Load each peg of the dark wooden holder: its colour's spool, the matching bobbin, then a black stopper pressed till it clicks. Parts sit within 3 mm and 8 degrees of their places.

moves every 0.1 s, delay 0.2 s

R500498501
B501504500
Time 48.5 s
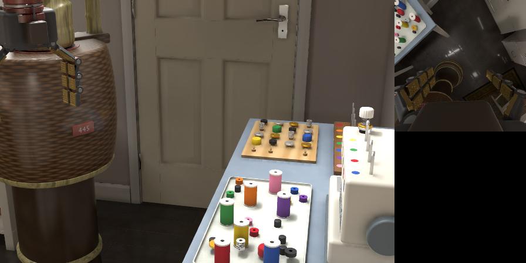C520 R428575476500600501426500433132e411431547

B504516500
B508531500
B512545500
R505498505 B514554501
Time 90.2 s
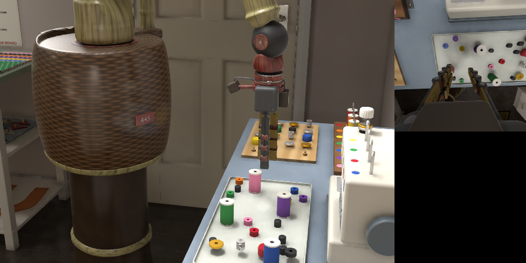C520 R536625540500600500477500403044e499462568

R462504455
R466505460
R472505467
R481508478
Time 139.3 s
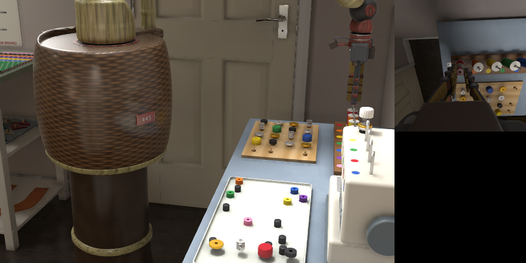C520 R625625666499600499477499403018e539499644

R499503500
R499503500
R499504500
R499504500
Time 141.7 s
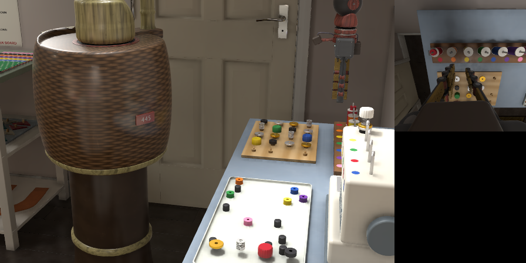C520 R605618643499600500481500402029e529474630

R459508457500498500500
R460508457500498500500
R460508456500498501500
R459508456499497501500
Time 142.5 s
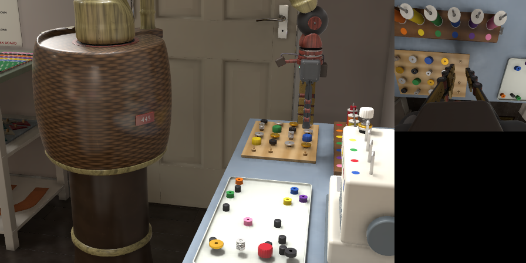C520 R572626608499600500487500401029e519465610

R460508456
R459509456500498501500
R460509456500498501500
R459509456499497500500
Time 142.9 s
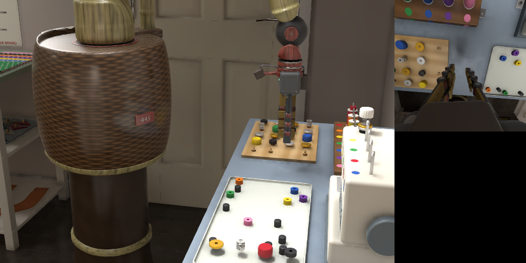C520 R556630590500600500491500400029e514464597

R460508456
R459508457499498500500
R461508458499498501500
R465509463499497501500
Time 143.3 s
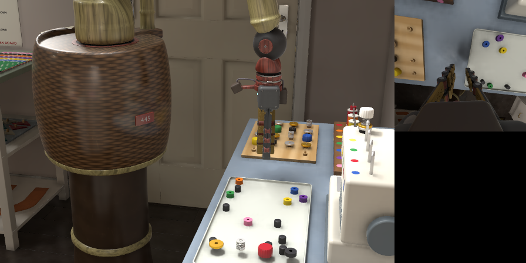C520 R540634572500600500494500400029e508466583

R471510469
R481511479
R489511489
R496506496
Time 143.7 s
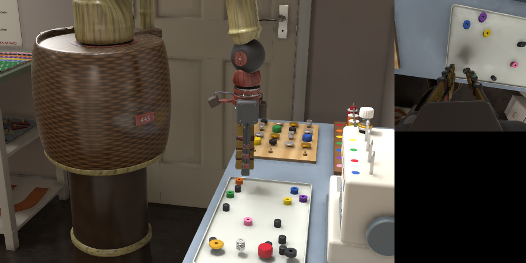C520 R526638558499600500497500400029e503469572

hold
hold
hold
R499506500
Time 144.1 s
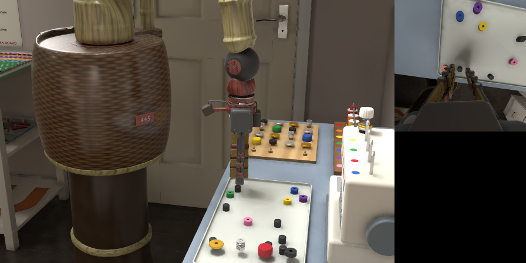C520 R525641556499600500497500400029e504470571

R499512500
R499514500
R499510500500500499486
R498506501
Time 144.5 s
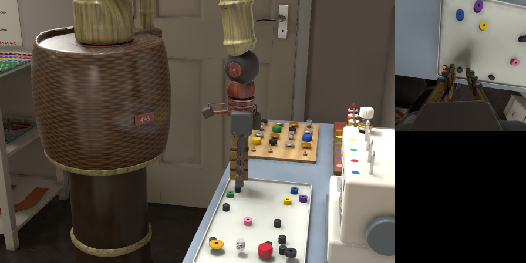C520 R525645556499600500497500400029e505474570

hold
R499499500
R499499500
R499499500500500500475
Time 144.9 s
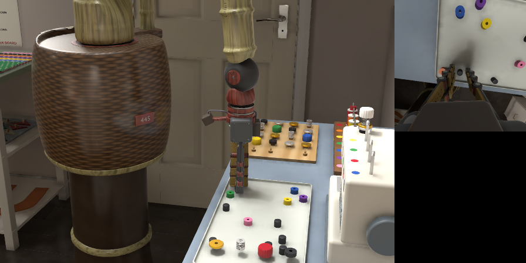C520 R525647556500600500497500400028e506476569

hold
hold
hold
hold
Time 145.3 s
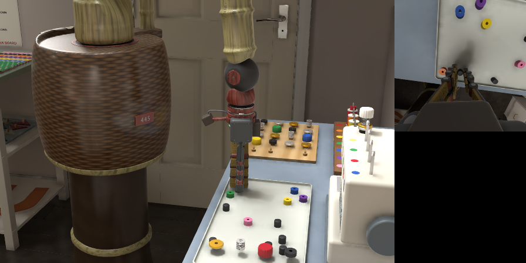C520 R525647556499600500497500400015e506476569

hold
hold
R501488502
R505477506
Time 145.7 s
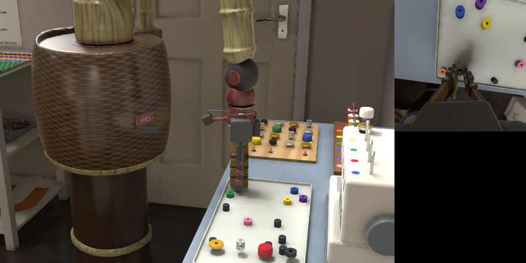C520 R525647556499600500497500400014e506476569

R516472518500501500500
R525475531500502501500
R534481538500502500500
R537486541501502500500
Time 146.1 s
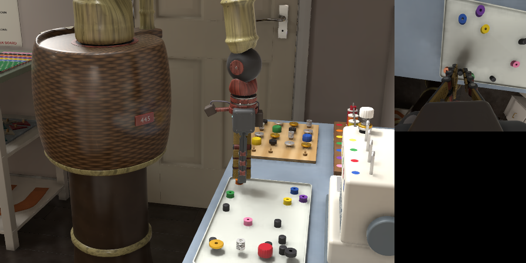C520 R529639561499600499496499400014e507468577

R537490542501502500500
R537491543501502499500
R537491543501502499500
R537491543501502499500
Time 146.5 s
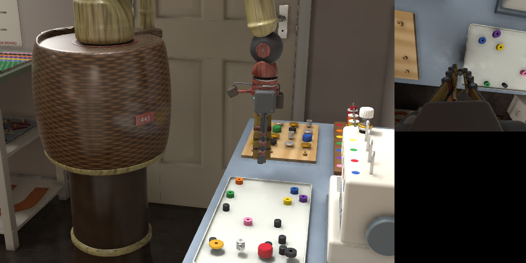C520 R545634577498600499493498400014e513466592

R538490542501503500500
R537490543
R537490543501502500500
R538490542501502499500
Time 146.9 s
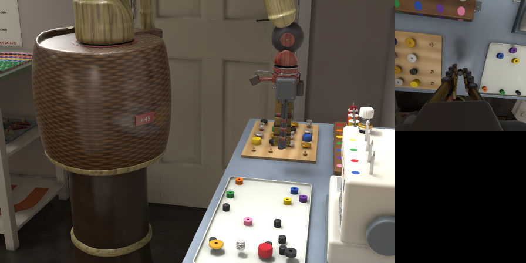C520 R560631594498600499490498401014e518467604

R537491542501503499500
R537490542
R537490542501502499500
R538490542501502499500
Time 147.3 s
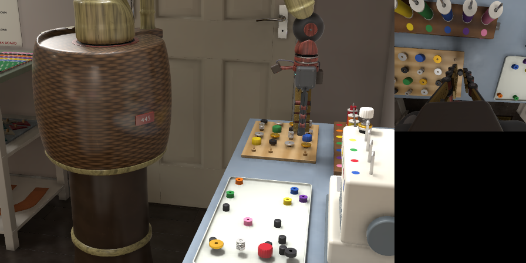C520 R576628612498600499486499401014e523469616

R537490542501502499500
R537490542500502500500
R537489542500502499500
R537490542501502499500
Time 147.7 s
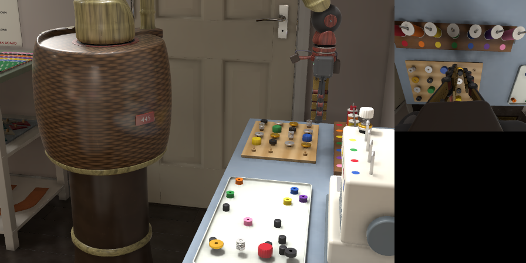C520 R592625629499600499484499401014e527474626

R536490542501502499500
R536490541501502500500
R536490541500503499500
R535491540
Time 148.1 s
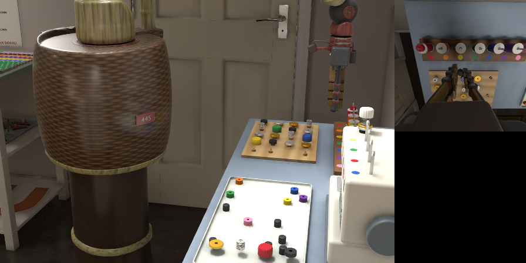C520 R608621646498600499481499402014e532481635

R531494536500502499500
R526497530501502499500
R516502520
R508505510
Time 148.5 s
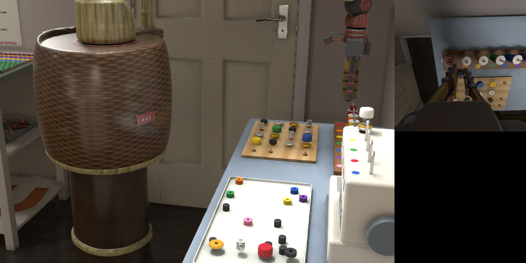C520 R622619661498600498478498403014e537493642

R501504503
hold
hold
hold
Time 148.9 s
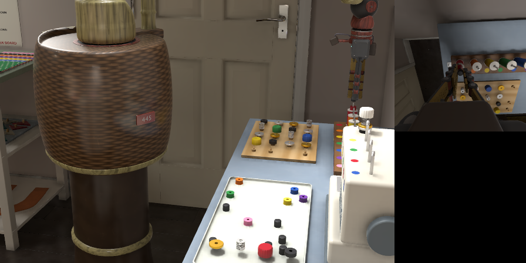C520 R626621666499600499477499403014e538496643

R499499500
R499500500
R499501500
R498502500
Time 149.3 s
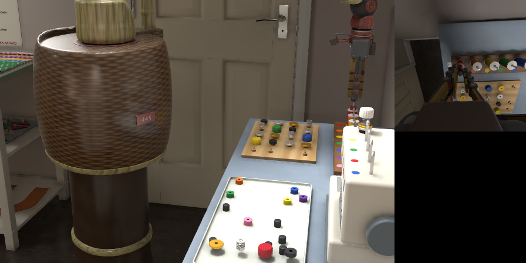C520 R626621666499600499477499403014e538497643

R498502500
R498502500
R498501500
R498502500
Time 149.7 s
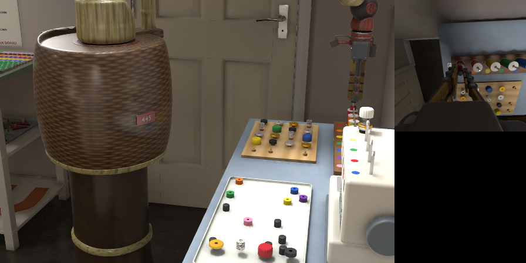C520 R626623666499600499477499403014e539498644

R499501500
R499500500
R499498500
hold
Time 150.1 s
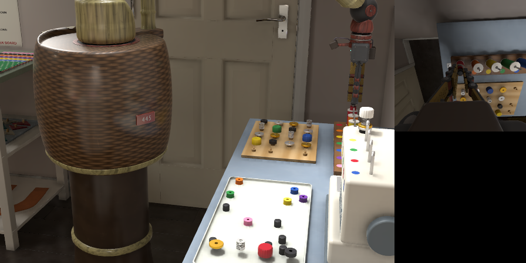C520 R626624666499600499477499403014e539499644

hold
R497503499
R496508499
R495511499
R494515499
R494517498
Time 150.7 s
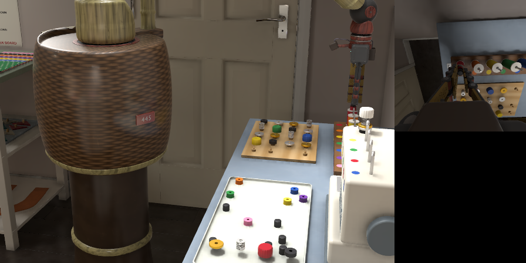C520 R626625666500600500477500403014e539500644

R493518498
hold
hold
R495512499
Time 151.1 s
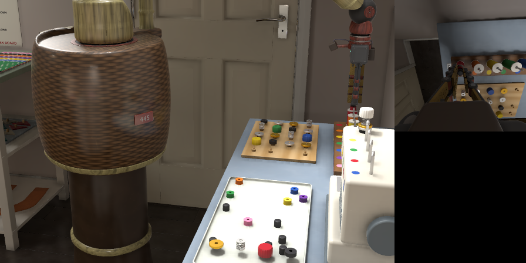C520 R626625666500600500477500403014e539501644

R497506499
R498501499
R498496499
hold
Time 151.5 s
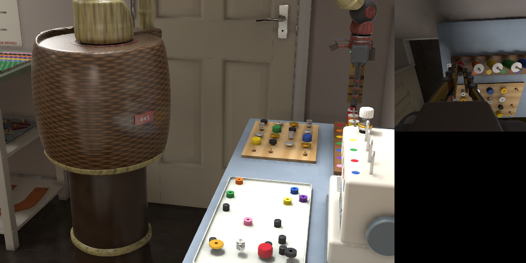C520 R626625666499600500477499403014e539501644

R499495499
hold
hold
R497497500
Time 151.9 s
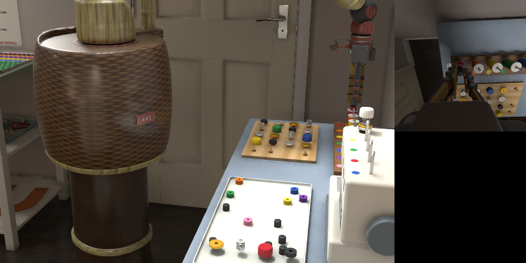C520 R626625666499600499477499403014e539500644

hold
hold
hold
R498498500500500500500
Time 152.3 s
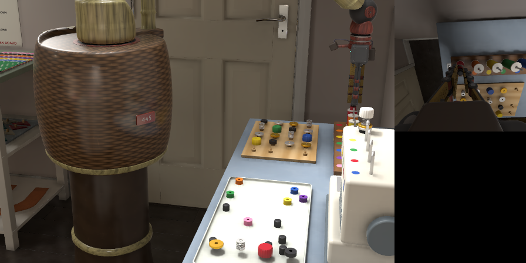C520 R626625666499600499477499403014e539499644

hold
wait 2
R498498500500500500511
hold
hold
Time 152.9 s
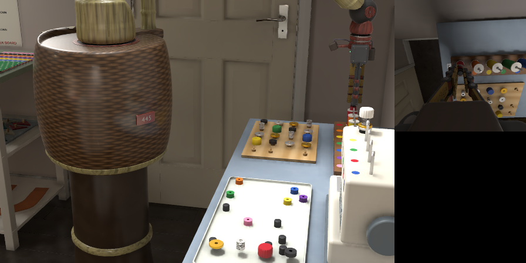C520 R626625666500600499477499403014e539499644

hold
hold
hold
hold
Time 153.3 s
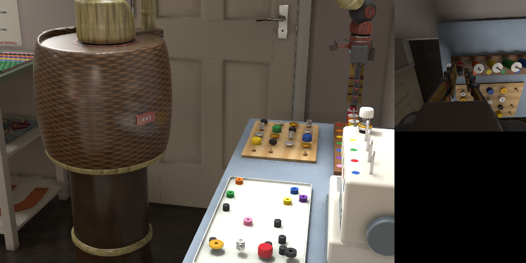C520 R626625666499600499477499403025e539499644

hold
R497485498500500500507
R494474495
R483474482
R467486468
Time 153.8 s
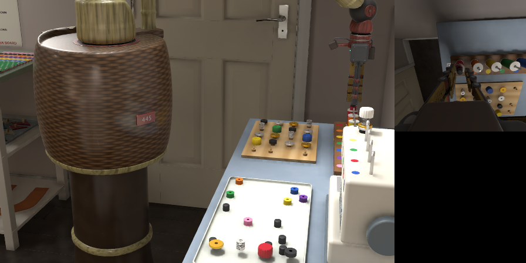C520 R625621665500600499477499403026e538495643

R459497458
R458501458
R458506458
R458506459
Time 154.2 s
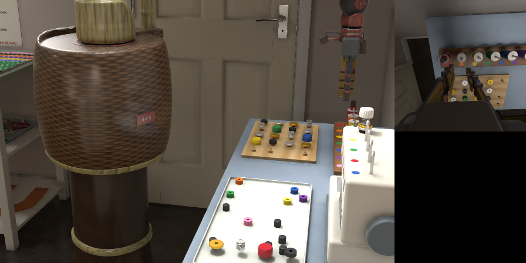C520 R611618650500600500477500403032e532480635

R458506458
R458506458
R458506458
R458506458
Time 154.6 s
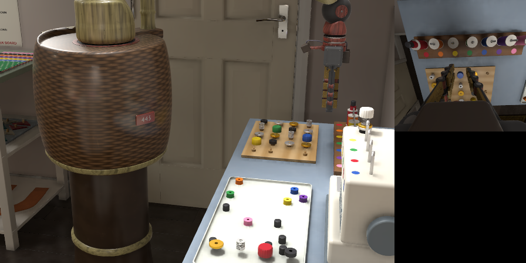C520 R594622633500600500477500403032e526472626

R458506458
R458506458
R458506458
R458506458
